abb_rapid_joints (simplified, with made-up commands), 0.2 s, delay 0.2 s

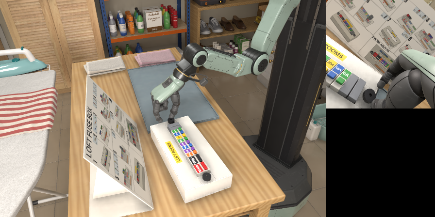R joints 4 21 97 -8 -79 11, 708 -58 82, 4 -1 -100, 96 -28 4, 13, tips 18 33 149, 21 79 150, 8 51 82, -13 50 74. Torso joints 686. Base. Camera 1196 627 735, -46 -66 -59, -80 60 -5
MoveAbsJ [4.4,20.5,97.2,-7.8,-79.3,10.8], v10, fine, tool0;
g_MoveTo 13.2;
Set_thumb [17.6,32.9,148.6];
Set_index [20.8,79.0,149.9];
Set_middle [8.4,51.4,81.6];
Set_ring [-13.4,49.8,74.1];
Set_torso [685.5];
Set_base [0.0,0.0,0.0];

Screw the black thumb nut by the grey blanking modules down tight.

MoveAbsJ [1.3,19.0,99.2,-9.8,-80.1,13.6], v100, fine, tool0;
g_MoveTo 14.0;
Set_thumb [21.6,32.7,148.6];
Set_index [20.6,79.2,149.6];
Set_middle [8.4,52.7,88.1];
Set_ring [-13.4,48.5,78.7];
